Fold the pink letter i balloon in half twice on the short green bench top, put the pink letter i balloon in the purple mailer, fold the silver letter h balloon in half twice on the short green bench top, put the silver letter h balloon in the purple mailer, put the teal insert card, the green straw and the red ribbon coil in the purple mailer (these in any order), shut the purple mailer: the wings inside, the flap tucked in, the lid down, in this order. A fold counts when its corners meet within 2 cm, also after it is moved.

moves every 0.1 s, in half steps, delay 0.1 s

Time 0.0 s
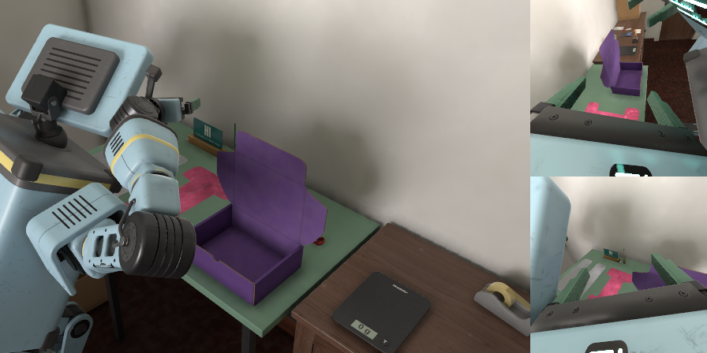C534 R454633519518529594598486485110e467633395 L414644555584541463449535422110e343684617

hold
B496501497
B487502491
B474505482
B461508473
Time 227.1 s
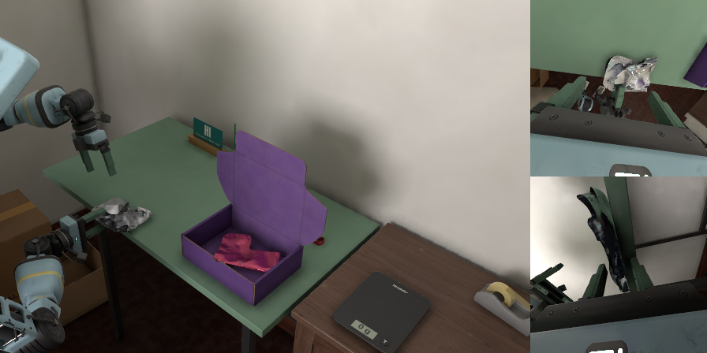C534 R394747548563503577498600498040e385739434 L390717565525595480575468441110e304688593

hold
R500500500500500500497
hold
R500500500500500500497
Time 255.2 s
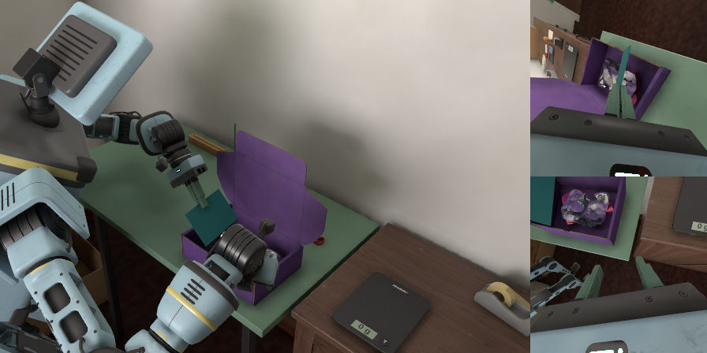C534 R507704447514587548596500471059e447691376 L475710515548570447440570538001e406701601

L526502484500506496500
hold
L502500501
hold
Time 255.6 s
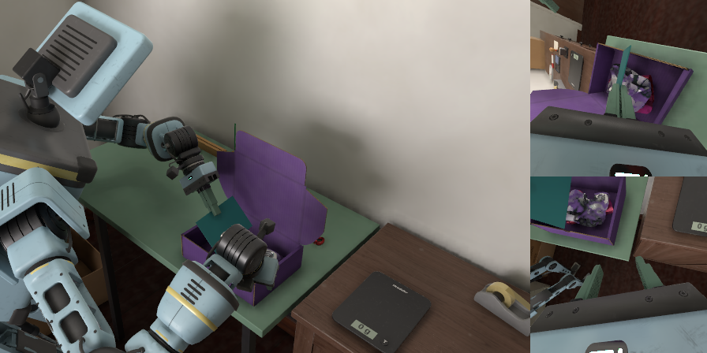C534 R507704447514587548596500471059e447691376 L480710511547569445443572541001e408701598

hold
hold
L512510502
L526524502
L540542501500498500500
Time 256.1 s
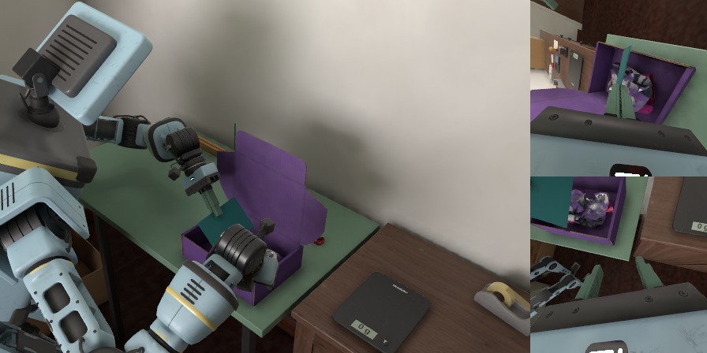C534 R507704447514587548596500471059e447691376 L483713512547569445443572541001e409701597

L547554500500496500500
L539554495
L523548491
L511538492
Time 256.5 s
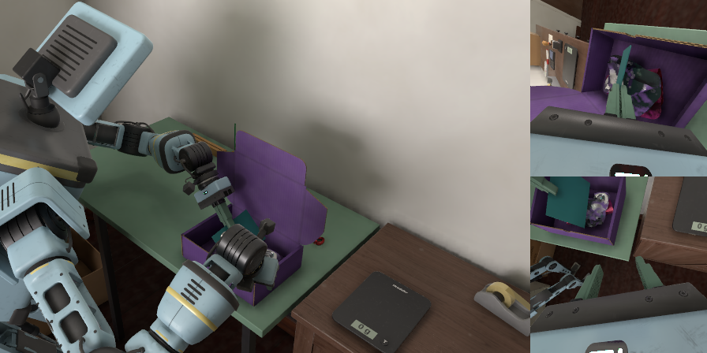C534 R507704447514587548596500471059e447691376 L491725510548569445443572540001e410705593

L506524497
L503512499
hold
hold
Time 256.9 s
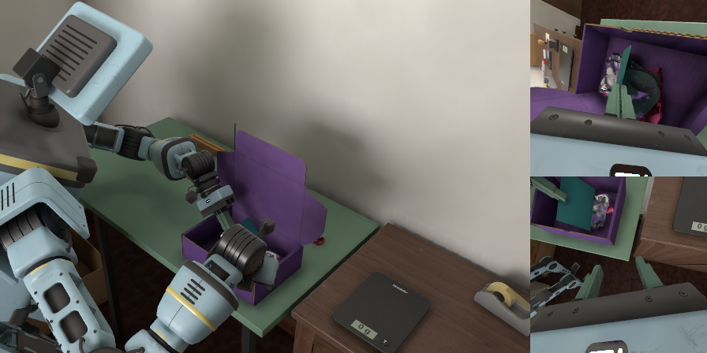C534 R507704447514587548596500471059e447691376 L492728510548568445443572540001e409707592

hold
hold
hold
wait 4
L500500500500500500529
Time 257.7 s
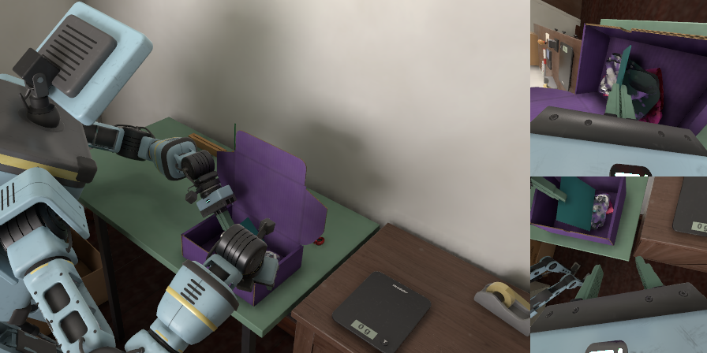C534 R507704447514587548596500471059e447691376 L492728510548569445443572539001e409707592

hold
hold
hold
hold
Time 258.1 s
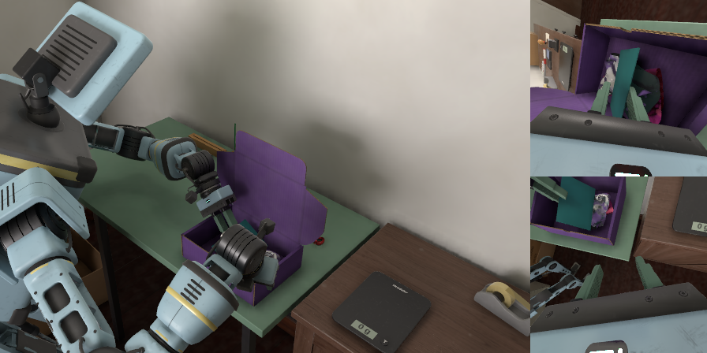C534 R507704447514587548596500471059e447691376 L492728510548569445443572540030e409707592

hold
L499498502
L495488506497496501500
L491478513495492502500
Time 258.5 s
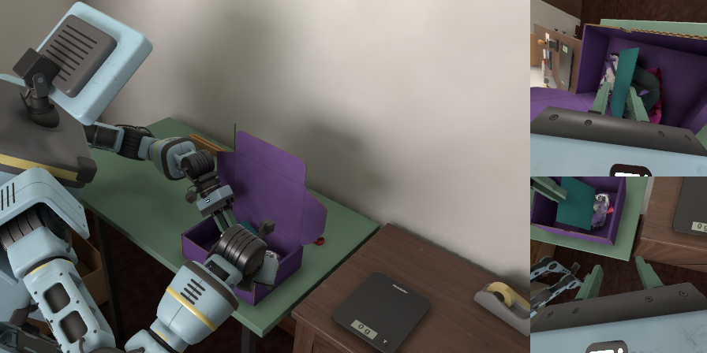C534 R507704447514587548596500471059e447691376 L491726511549568446442572538030e409707592

L482466522489486503500
L471456530487482504500
L460454538484480505500
L450460539483476507503
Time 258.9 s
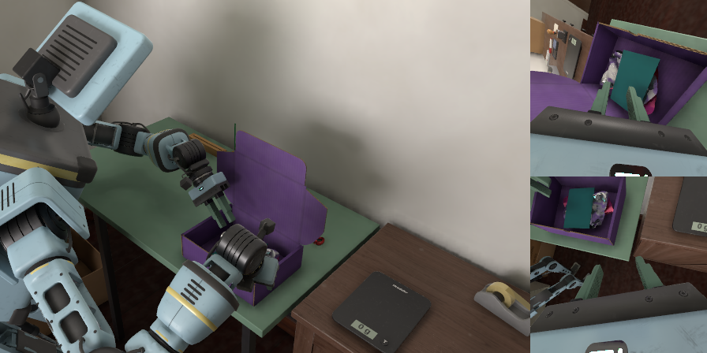C534 R507704447514587548596500472059e447691376 L484717518555564446435573521030e403707599

L437470544480474508500
L427478545478474507500
L423484548480472508500
L426484552480472508500
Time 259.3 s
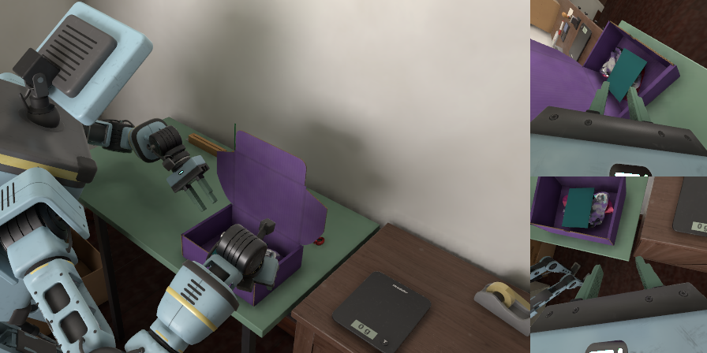C534 R507704447514587548596500472059e447691376 L470712527561560448430571498033e390712609

L435486556478472507500
L447490563480472508500
L459494569480472508500
L471496577480472508503e419488539
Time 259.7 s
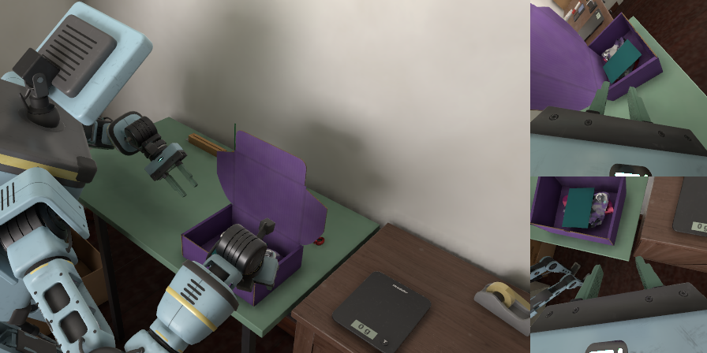C534 R507704447514587548596500471059e447691376 L458710541569555453429565472033e372714618

L485498585478472507500
L496500590478472507500
L502504596480472508500
L505502598480472508500
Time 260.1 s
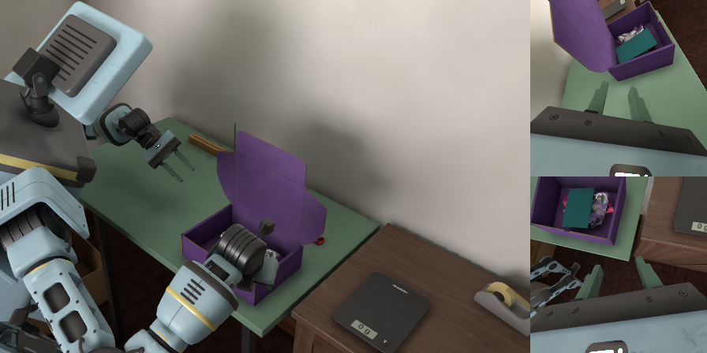C534 R507704447514587548596500471059e447691375 L456710563576552461435553445036e356709625

L507502599478472507500
L509504599479472505500
L508504601481472506500
L511504600480472508500
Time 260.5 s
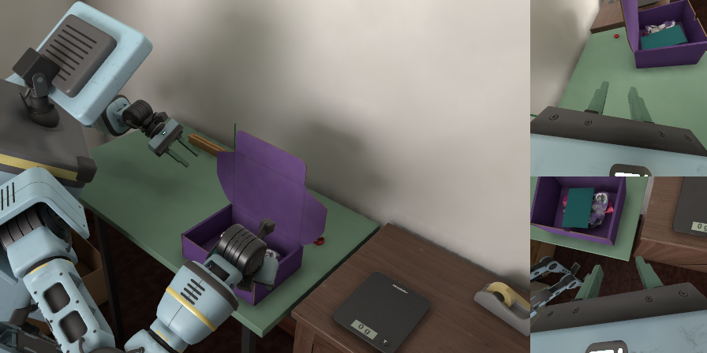C534 R507704447514587548596500471059e447691375 L458710585581551469447539425036e344704628

L514504598480472508500e477478510
L518504595480472508503
L524502596480472508500
L530504594478470507500
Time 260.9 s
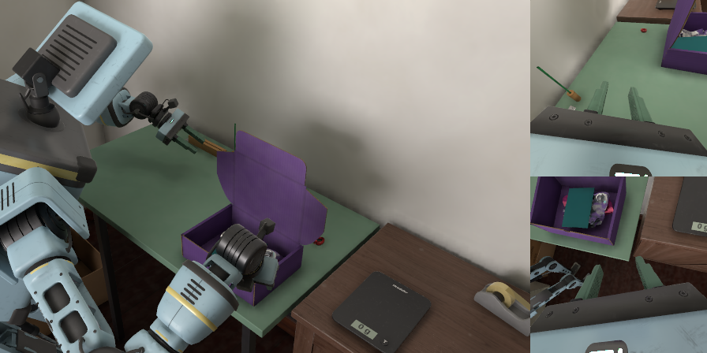C534 R507704447514587548596500471059e447691376 L463711606583551479463523410039e342701629

L534504590479470505500
L539506590480472508500
L540506588480472508500
L537504580483474507500
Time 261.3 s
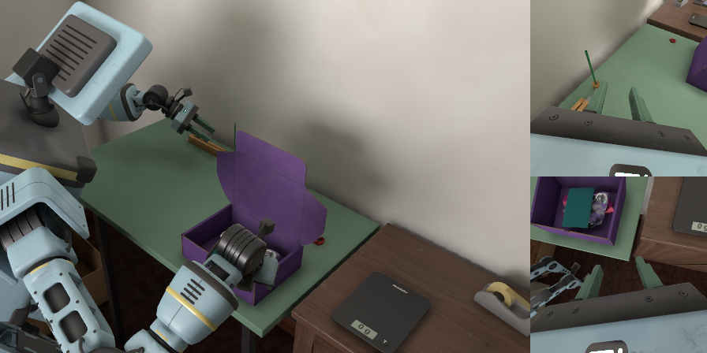C534 R507704447514587548596500471059e447691376 L470712624584553487480508402039e349703629

L528502562487480504500
L519502541492486503500
L508502520
L502500505500498500500
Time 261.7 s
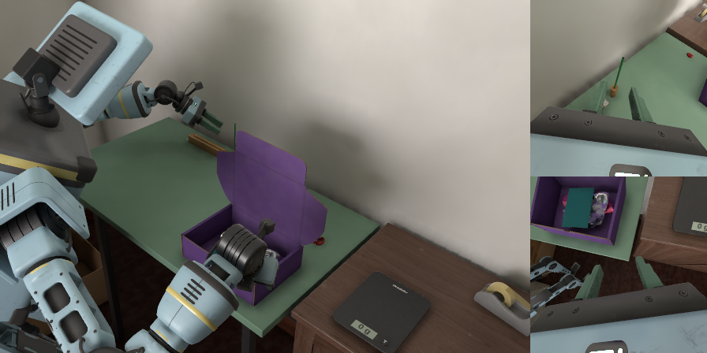C534 R507704447514587548596500471059e447691376 L475713633584554492490500400039e354703628

hold
hold
L514512498
L529526497500500500495
L546542495
